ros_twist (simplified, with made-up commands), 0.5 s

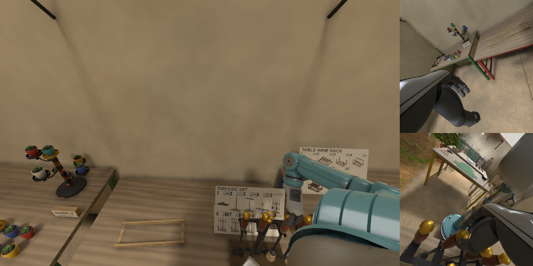R 126 -557 1086, -2 -6 -100, -50 86 -4, 19, tips 15 29 124, 21 63 125, 3 63 125. L 95 419 983, 0 0 -100, -100 0 0, 49, tips 15 -15 124, 21 -79 126, 4 -79 125. Base. Head -41 33. Camera 80 -58 1705, 64 -55 -54, -65 -76 0

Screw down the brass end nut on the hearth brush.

right_twist: {linear: {x: 0.002, y: -0.021, z: -0.010}, angular: {x: 0.14, y: 0.02, z: 0.00}}
right_gripper: {position: 0.004}
right_thumb: {thumb_x: 0.000, thumb_y: 0.000, thumb_z: 0.000}
right_index: {index_x: 0.000, index_y: 0.000, index_z: 0.000}
right_middle: {middle_x: 0.000, middle_y: 0.000, middle_z: 0.000}
left_twist: {linear: {x: 0.000, y: 0.000, z: 0.000}, angular: {x: 0.00, y: 0.00, z: 0.00}}
left_gripper: {position: 0.049}
left_thumb: {thumb_x: 0.000, thumb_y: 0.000, thumb_z: 0.000}
left_index: {index_x: 0.000, index_y: 0.000, index_z: 0.000}
left_middle: {middle_x: 0.000, middle_y: 0.000, middle_z: 0.000}
cmd_vel: {linear: {x: 0.000, y: 0.000}, angular: {z: 0.000}}
head: {pan: 0.00, tilt: 0.00}
